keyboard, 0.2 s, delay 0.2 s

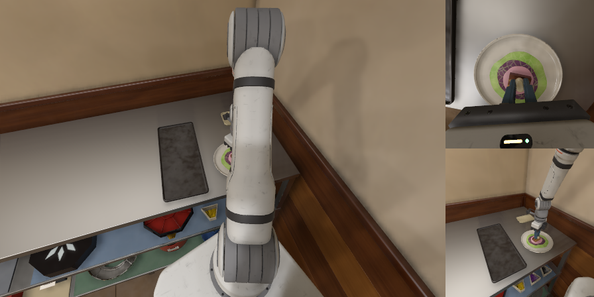R 62 709 577, 0 100 0, 78 0 62, 16. Base. Camera 748, 0 76 65, 100 0 0

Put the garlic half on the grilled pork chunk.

> f1 x4
